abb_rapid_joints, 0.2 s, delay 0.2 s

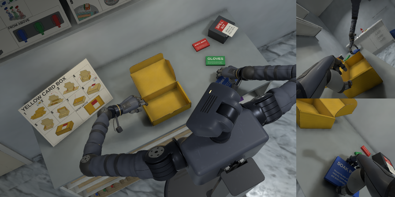R joints 25 76 -68 111 33 -24 38, 411 -333 874, 0 0 -100, 92 40 0, 78, tips 15 2 124, 21 96 126, 4 96 125, -13 96 122, -27 91 109. L joints 48 54 -79 85 -29 51 74, 462 149 952, 1 -55 -83, -2 83 -55, 19, tips 15 -23 125, 15 -70 125, 6 -44 75, -10 -40 66, -22 -39 59. Torso joints 830. Base. Camera -202 301 2530, 40 -11 -91, -45 -89 -9
T_ROB_R: MoveAbsJ [24.9,76.4,-68.1,110.7,32.9,-23.5,38.4], vmax, fine, tool0;
T_ROB_R: g_MoveTo 78.5;
T_ROB_R: Set_thumb [15.3,2.2,124.4];
T_ROB_R: Set_index [21.0,95.5,125.6];
T_ROB_R: Set_middle [3.9,95.9,125.3];
T_ROB_R: Set_ring [-12.6,96.0,121.9];
T_ROB_R: Set_little [-27.0,91.0,108.6];
T_ROB_L: MoveAbsJ [48.3,54.1,-78.7,84.8,-28.9,51.3,73.5], vmax, fine, tool0;
T_ROB_L: g_MoveTo 18.5;
T_ROB_L: Set_thumb [15.1,-23.3,124.6];
T_ROB_L: Set_index [15.2,-70.2,125.4];
T_ROB_L: Set_middle [5.9,-43.5,74.7];
T_ROB_L: Set_ring [-10.3,-40.3,66.1];
T_ROB_L: Set_little [-21.5,-39.3,59.5];
Set_torso [829.7];
Set_base [0.0,0.0,0.0];

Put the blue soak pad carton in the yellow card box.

T_ROB_R: MoveAbsJ [28.3,76.9,-63.6,123.0,32.6,-38.6,45.6], vmax, fine, tool0;
T_ROB_R: g_MoveTo 63.6;
T_ROB_R: Set_thumb [15.2,25.8,124.0];
T_ROB_R: Set_index [21.0,83.4,126.8];
T_ROB_R: Set_middle [3.9,88.3,125.1];
T_ROB_R: Set_ring [-12.5,92.2,122.4];
T_ROB_R: Set_little [-27.2,92.5,108.4];
T_ROB_L: MoveAbsJ [48.3,54.1,-78.7,84.6,-28.9,51.4,73.5], vmax, fine, tool0;
T_ROB_L: g_MoveTo 18.8;
T_ROB_L: Set_thumb [15.0,-22.9,124.5];
T_ROB_L: Set_index [14.6,-70.6,125.3];
T_ROB_L: Set_middle [5.8,-43.5,74.6];
T_ROB_L: Set_ring [-10.4,-40.5,66.2];
T_ROB_L: Set_little [-21.3,-39.3,59.5];
